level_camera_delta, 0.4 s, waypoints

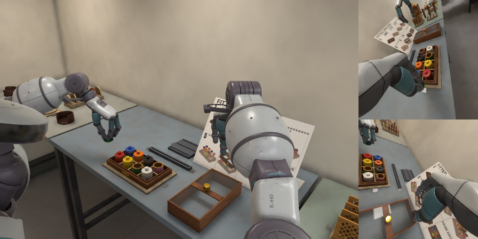R 147 497 852, 0 100 1, -7 -1 100, 52, tips 21 22 154, 34 94 155, 9 94 155. L -305 587 1072, -1 100 1, -98 -1 20, 0, tips 22 -46 153, 30 -64 153, 5 -70 155. Base. Camera 1511, 0 43 90, 100 -1 0

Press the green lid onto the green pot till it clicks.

R500500500500500500501t500500500i500500500m500500500 L609504405500500499499t499489496i500504498m501508496 B500500500
